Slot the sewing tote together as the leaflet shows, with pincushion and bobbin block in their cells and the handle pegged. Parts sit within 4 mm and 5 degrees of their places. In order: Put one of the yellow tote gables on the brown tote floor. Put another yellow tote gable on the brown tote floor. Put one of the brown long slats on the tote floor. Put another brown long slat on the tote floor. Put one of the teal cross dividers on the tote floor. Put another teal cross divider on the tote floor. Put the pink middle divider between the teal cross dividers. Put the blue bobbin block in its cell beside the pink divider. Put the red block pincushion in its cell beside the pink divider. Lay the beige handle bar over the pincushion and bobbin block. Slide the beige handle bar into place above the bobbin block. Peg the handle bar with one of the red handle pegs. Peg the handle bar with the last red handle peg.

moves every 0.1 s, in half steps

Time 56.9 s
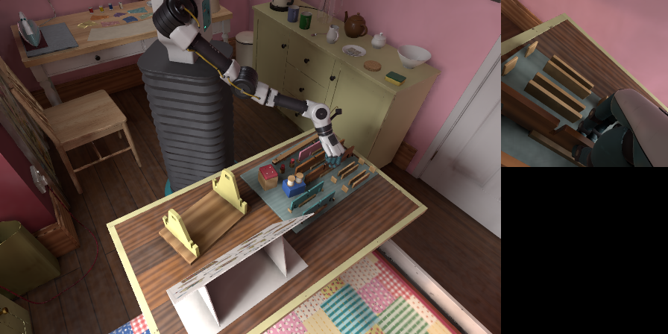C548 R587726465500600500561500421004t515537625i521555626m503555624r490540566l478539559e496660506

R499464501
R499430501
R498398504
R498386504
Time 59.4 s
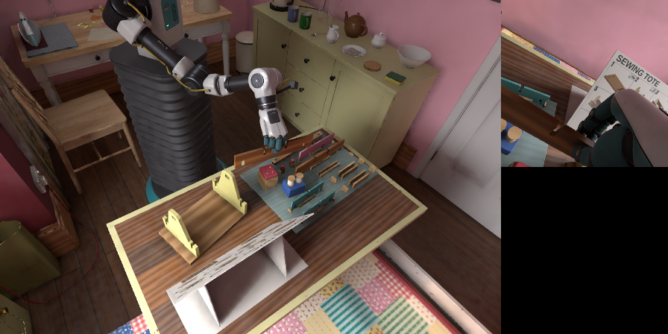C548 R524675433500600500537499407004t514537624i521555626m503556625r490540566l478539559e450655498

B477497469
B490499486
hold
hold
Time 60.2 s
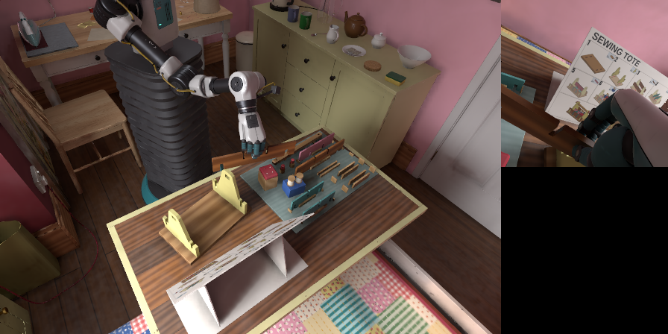C548 R507676427500600500530500405004t514537624i521555626m503556625r490540566l478539559e441655498

hold
hold
hold
hold
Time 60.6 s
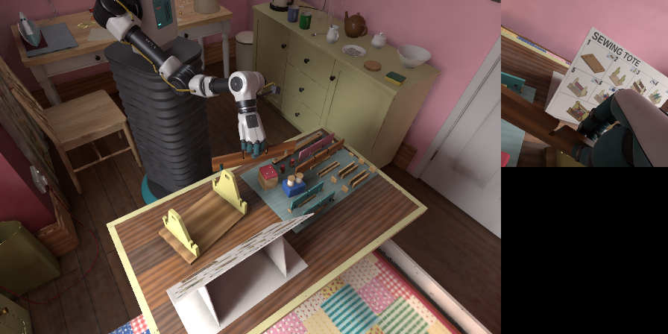C548 R507676427500600500530500405004t514537624i521555626m503556625r490540566l478539559e441655498

R468488495500492500500
R435482484500484500500
R405478472499476499500
R393478469499472499500
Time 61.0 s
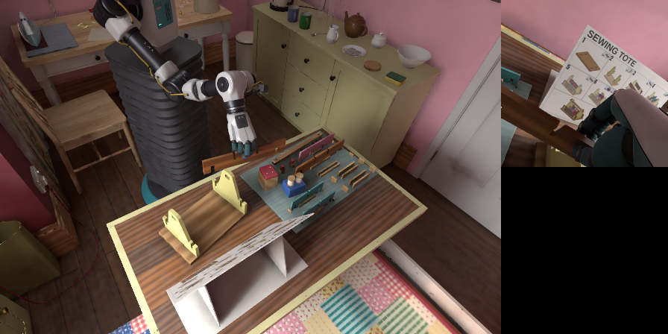C548 R497673424500600499539499408004t514537624i521555626m503556625r490540566l478539559e434661494

R388486466499470499500
R388494466500470500500
R386506467500470500500
R391518468500470500500
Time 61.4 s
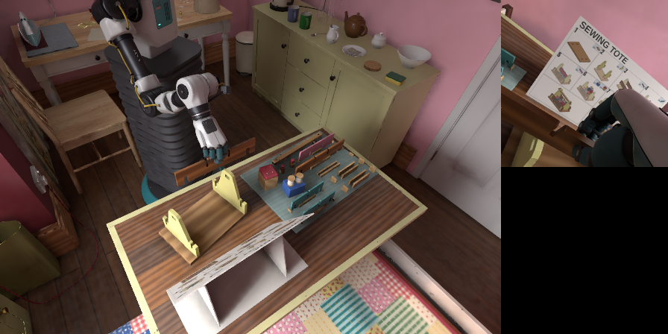C548 R474673416501600499557498418004t514537624i521555626m503556625r490540566l478539559e411669482

R396538471500472500500
R405556475500474500500
R428578482501480499500
R454594489501488499500
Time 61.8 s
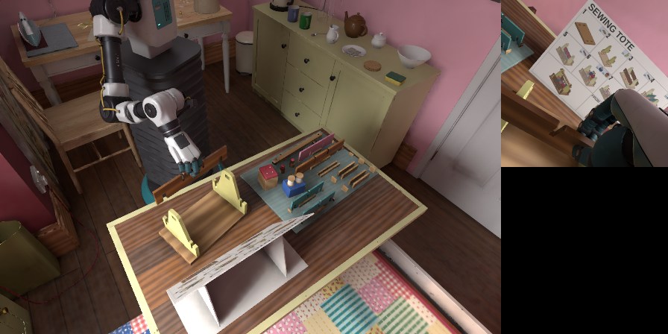C548 R456684411502600498571498429004t514537624i521555626m503556625r490540566l478539559e380670473

R480598497
R494590500
R501574501
R501554501
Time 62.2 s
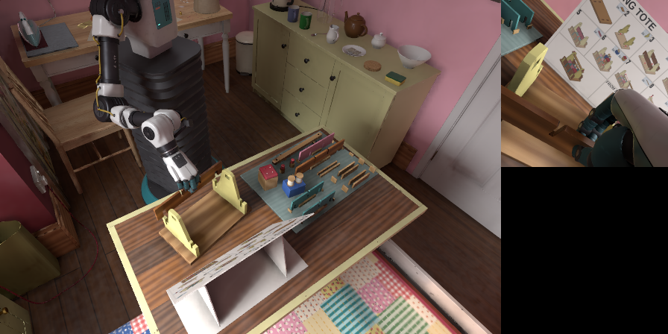C548 R453702410502600499572498431004t514537624i521555626m503556625r490540566l478539559e375673478

R500530503
hold
hold
hold
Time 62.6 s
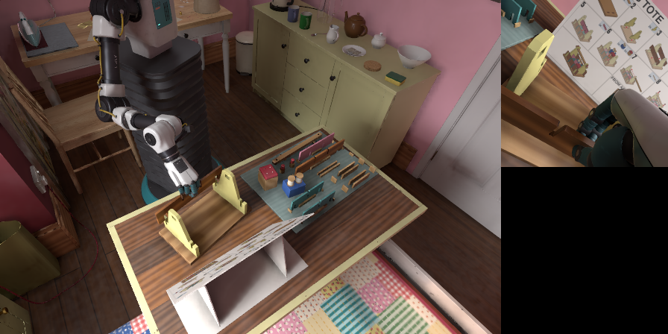C548 R453707410502600499572498430004t514537624i521555626m503556625r490540566l478539559e375674479

R500508503499500499500
R501520504497500497500
R500528506
R501528504
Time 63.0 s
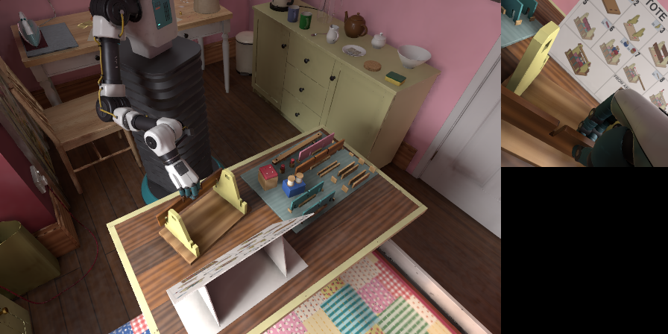C548 R453711411503600498572496430004t514537624i521555626m503556625r490540566l478539559e375676481

R500526503
R499522501
R499512501
hold
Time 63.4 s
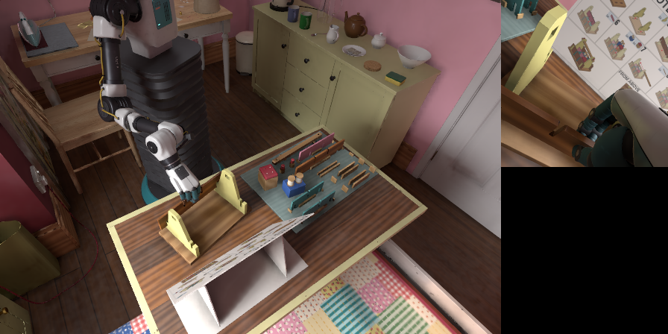C548 R453716410503600498572496430004t514537624i521555626m503556625r490540566l478539559e376677482

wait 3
R501498504
R503500503
R503504503
R501506501
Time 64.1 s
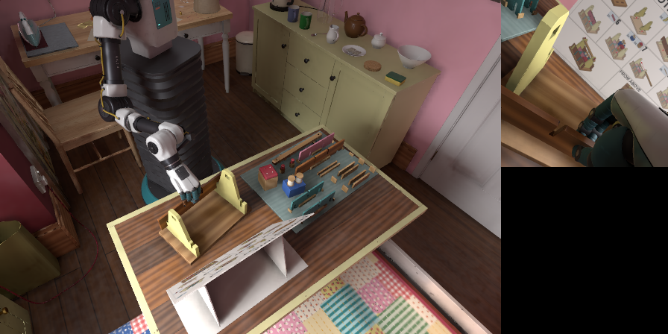C548 R454716411503600498572496430004t514537624i521555626m503556625r490540566l478539559e376677483

R500508503
R499508501
R500508503
R500508503
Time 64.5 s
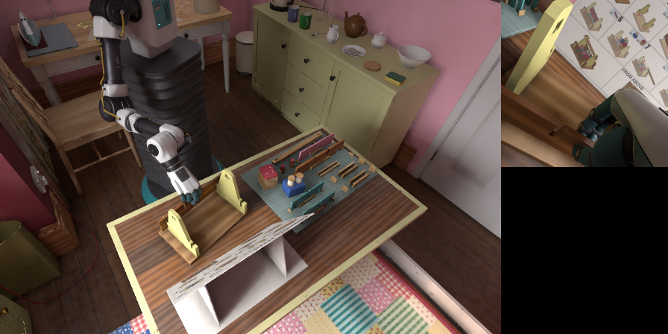C548 R454719411503600498572496430004t514537624i521555626m503556625r490540566l478539559e377677484

R500508503
R499508501
R499508501
R500508503
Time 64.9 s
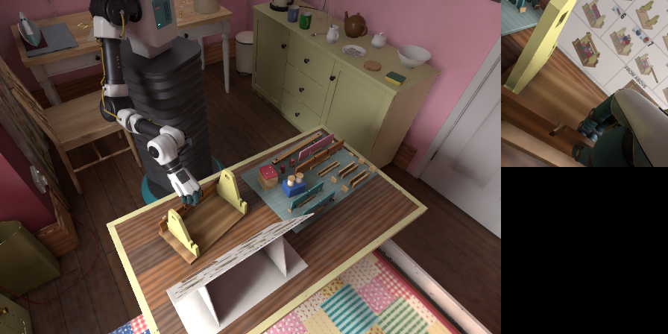C548 R453721411503600498572496430004t514537624i521555626m503556625r490540566l478539559e377678484

R500508503
R501508501
R501508501
R501504501
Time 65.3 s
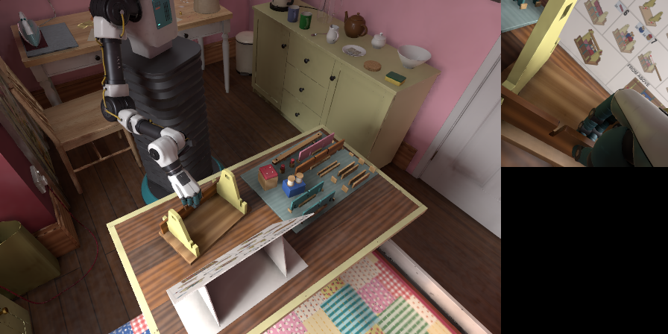C548 R454723411503600498572496430004t514537624i521555626m503556625r490540566l478539559e378678485

R500500503
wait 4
R499500501
hold
hold
Rt499502500i500500499m501500501
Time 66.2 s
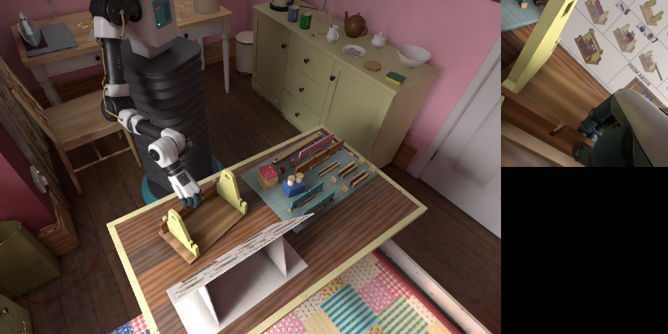C548 R454724411503600498572496430004t514537624i521555626m503556625r490540566l478539559e378678485

R499498501t500501500i500500499m500500501
R500496503t500499500i500501500m500501500
R501490501t500497499i499502500m499502499
R501464501t500495499i499504500m499504499
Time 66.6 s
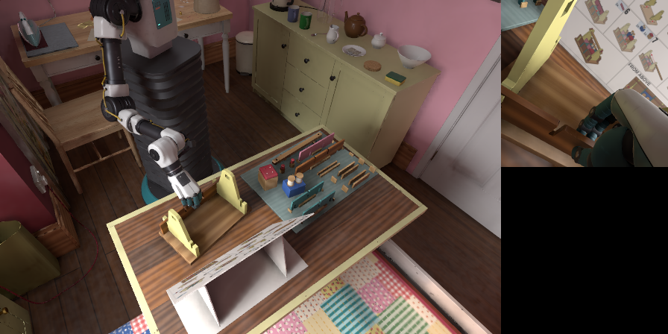C548 R453724411503600498572496430008t514535625i520557626m503558625r490540566l478539559e377678485

R501430501t501491500i501511500m500510500
R500400503t501493500i502509500m502507500
R500386503i503506500
R501380501i502501500m502501500
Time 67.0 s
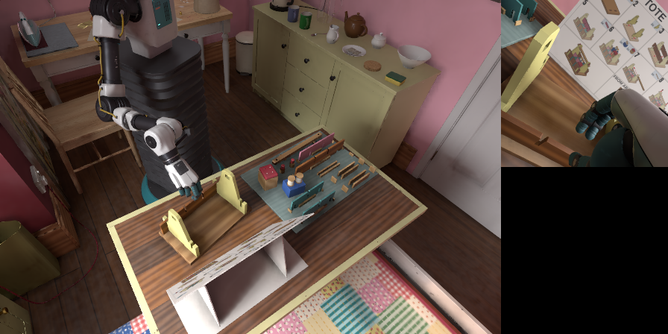C548 R453707411503600498572496430025t515527624i522567626m504566625r490540566l478539559e374675480

R501382501
R501390501i501500500
R503402503
R500438503m501501501
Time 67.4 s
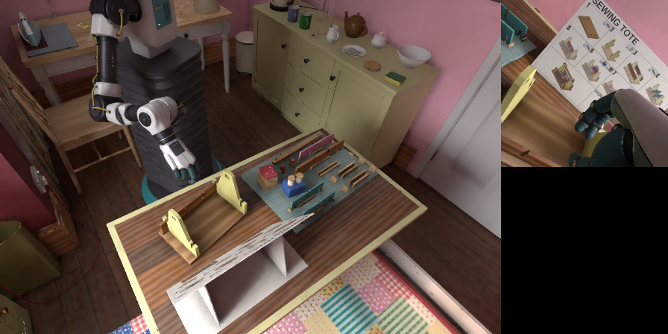C548 R454686411503600498572496430026t515526624i524567626m506566625r490540566l478539559e374669472

R500472503
hold
hold
hold
